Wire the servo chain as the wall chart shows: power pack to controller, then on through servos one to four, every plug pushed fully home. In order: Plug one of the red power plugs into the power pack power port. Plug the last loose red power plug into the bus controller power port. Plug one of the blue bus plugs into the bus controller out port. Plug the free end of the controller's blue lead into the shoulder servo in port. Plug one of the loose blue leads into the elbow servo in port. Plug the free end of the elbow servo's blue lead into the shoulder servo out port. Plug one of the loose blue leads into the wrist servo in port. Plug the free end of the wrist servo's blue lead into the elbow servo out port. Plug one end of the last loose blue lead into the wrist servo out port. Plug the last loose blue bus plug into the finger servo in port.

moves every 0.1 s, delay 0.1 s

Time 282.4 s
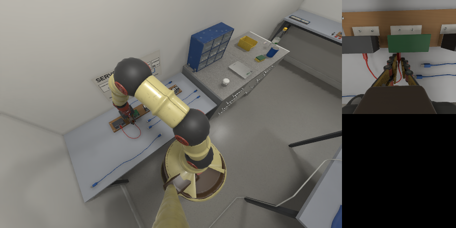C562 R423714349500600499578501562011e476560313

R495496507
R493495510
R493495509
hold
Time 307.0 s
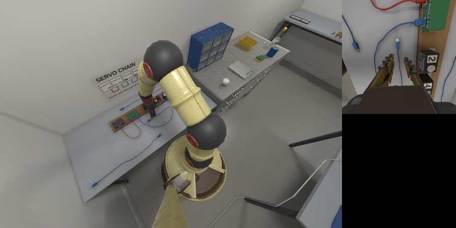C562 R461709364499600501440498580032e498552318

R488528489
R489532490499501500500
R495527493
R500517498
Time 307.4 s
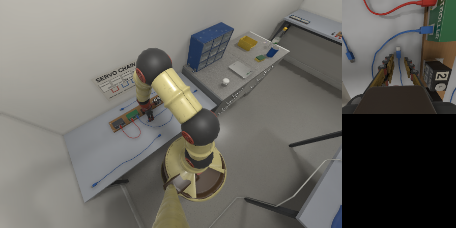C562 R456722359500600499441501581032e491559322

R501506500
R502501499
hold
hold
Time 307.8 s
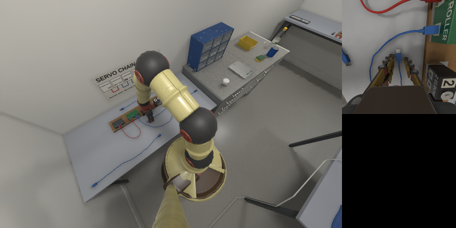C562 R456725359499600500441500581032e489562324

R501498500500500500468
hold
hold
hold
hold
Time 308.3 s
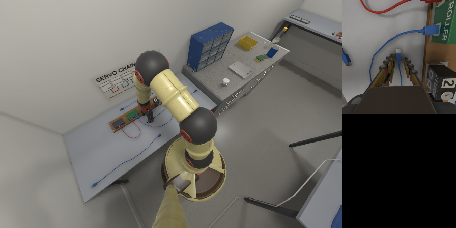C562 R456725359500600500441500581025e489562324

hold
hold
hold
R501497500
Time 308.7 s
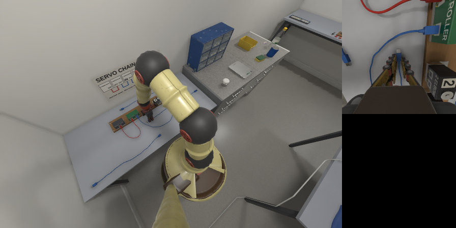C562 R456725359500600500441500581014e489562324

R501488500500504500500
R501476500500508500500
R502463500500516500500
R504458499500524500500
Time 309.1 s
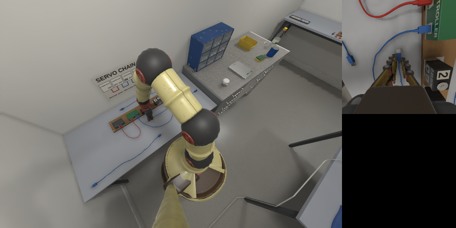C562 R456717359499600500452500588014e493556319

R506465500500531500500
R508477500499535499500
R508487501499537499500
R509494501500538500500
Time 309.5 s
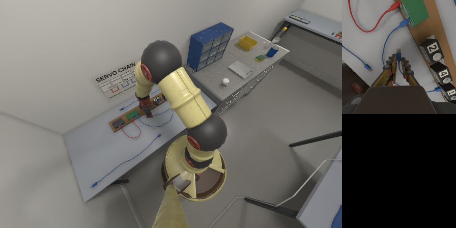C562 R458706360500600500493500600014e497550316

R509498500500538500500
R509500500500538500500
R507504503500537500500
R503509506500536500500
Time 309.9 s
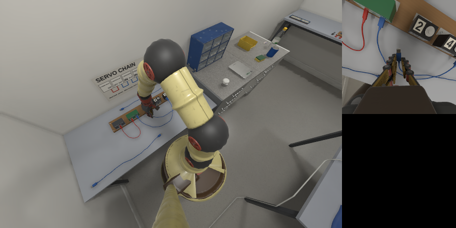C562 R461706360500600500548500588014e499549315

R496516513500529500500
R490519518501521500500
R489513516501511500500
R491504512501504500500
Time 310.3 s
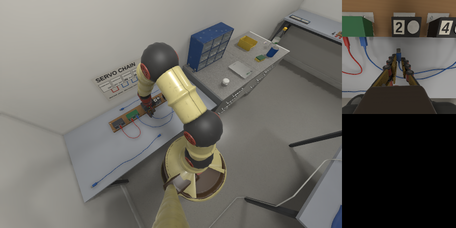C562 R459714366500600500578500563014e495555321

hold
R501497501500500501500
hold
hold
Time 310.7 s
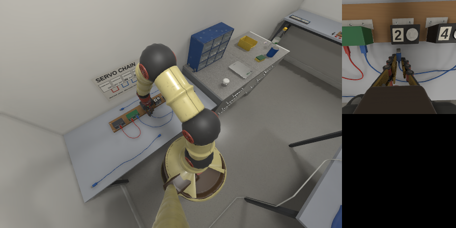C562 R457714368500600500579500562014e494556323

R498499504
R495499507
R495499507
R496499506500500501500
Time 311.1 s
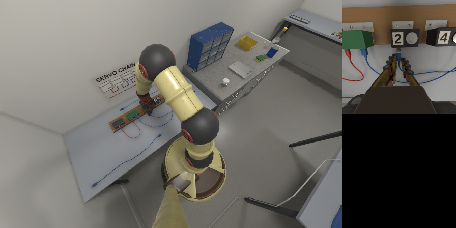C562 R455714370500600500579500562014e493557324

R497498505
R497497505
R496498507
R495497508
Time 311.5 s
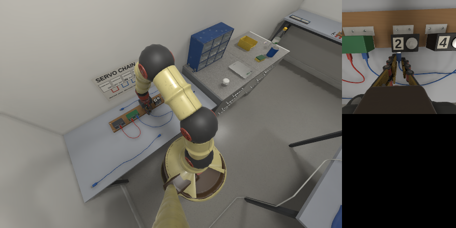C562 R454714372500600499579501562014e492558325

R494496509
R493495511
R493494510
R496495507
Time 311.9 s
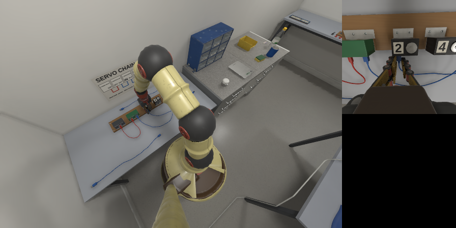C562 R452714374501600497579501562014e491560328

R498497504
R500498501
R501498500
hold
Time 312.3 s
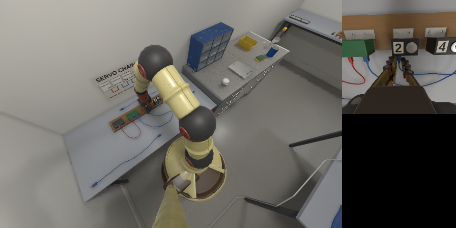C562 R452714374500600499579501562014e491559327

hold
R501498500501500500518
hold
hold
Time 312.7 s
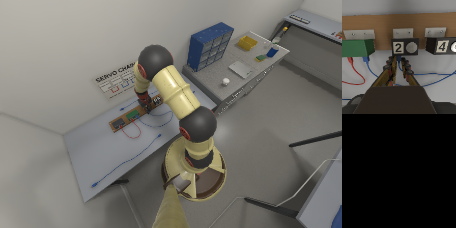C562 R453714373500600500579500562014e492559326

hold
R501498500500500501500
hold
hold
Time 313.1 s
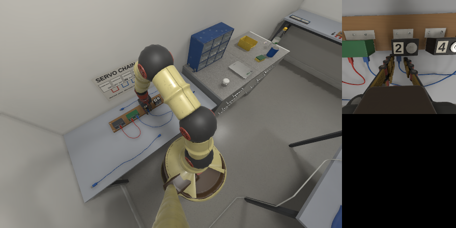C562 R452714374499600500579501562032e492559326

hold
R504494496
R508485490
R514480491500502500500
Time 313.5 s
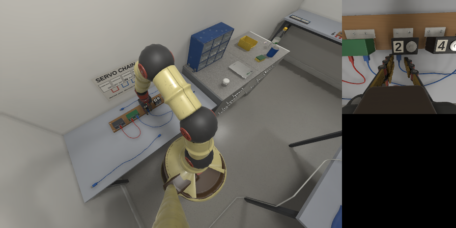C562 R453712372499600500579501562032e493558325

R520481497500505500500
R529487510500510500500
R539492525500516500500
R546494535499520500500
